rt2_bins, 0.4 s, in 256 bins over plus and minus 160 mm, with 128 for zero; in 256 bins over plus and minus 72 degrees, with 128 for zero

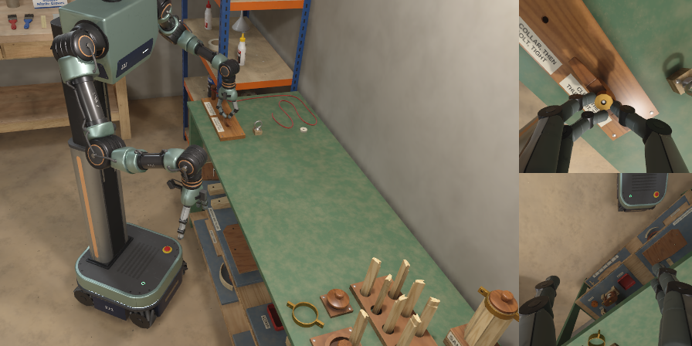R 530 -367 188, 0 0 -100, 0 100 0, 126, tips 0 -75 146, 12 74 147, -12 74 147. L 315 424 73, 0 -1 -100, 100 -2 0, 10, tips 0 15 145, 12 -21 148, -12 -3 141. Base. Camera 1008 -1326 1246, -22 75 -62, 93 34 9

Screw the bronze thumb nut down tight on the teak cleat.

0 128 128 128 128 128 128 0 128 128 128 128 128 128 128 128 128 127 128 128 128 128 128 203 128 136 129 128 120 128 128 116 130 128 128 128
